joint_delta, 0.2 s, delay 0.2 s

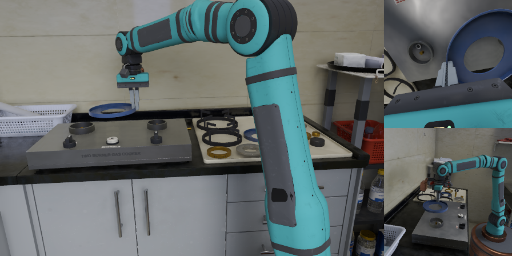R joints -35 10 89 0 81 35, 636 406 147, 0 -1 -100, 0 100 -1, 3. Camera -461 302 402, 95 -9 -30, -10 -99 -2

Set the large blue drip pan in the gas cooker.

R425543465505489574497
